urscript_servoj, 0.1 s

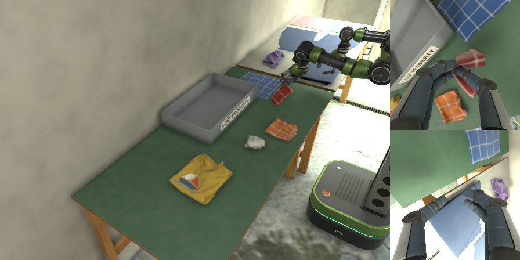R joints -10 -17 108 11 -93 20, 418 -151 132, 58 4 -81, 79 -24 56, 30, tips 0 -24 145, 12 23 147, -12 23 147. L joints -1 -4 101 23 -92 39, 524 175 167, 57 5 -82, -59 -67 -45, 0, tips 0 8 145, 12 -6 146, -12 -4 146. Torso joints 813. Base. Camera 31 1598 1004, 48 -61 -62, -80 -59 -4
servoj([-0.1659, -0.3052, 1.8921, 0.1943, -1.6181, 0.3439]) # right
rq_move(194) # right
set_thumb([0.000, -0.024, 0.145]) # right
set_index([0.012, 0.023, 0.147]) # right
set_middle([-0.012, 0.023, 0.147]) # right
servoj([-0.0254, -0.0688, 1.7613, 0.4056, -1.6106, 0.6835]) # left
rq_move(255) # left
set_thumb([0.000, 0.008, 0.145]) # left
set_index([0.012, -0.006, 0.146]) # left
set_middle([-0.012, -0.004, 0.146]) # left
set_torso([0.813])
set_base([0.000, 0.000, 0.0000])

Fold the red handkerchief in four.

set_middle([-0.012, 0.024, 0.147]) # right
servoj([-0.0177, -0.0593, 1.7413, 0.3112, -1.5983, 0.5189]) # left
set_thumb([0.000, -0.006, 0.138]) # left
set_index([0.012, 0.007, 0.141]) # left
set_middle([-0.012, 0.006, 0.141]) # left
set_base([0.000, 0.000, -0.0002])
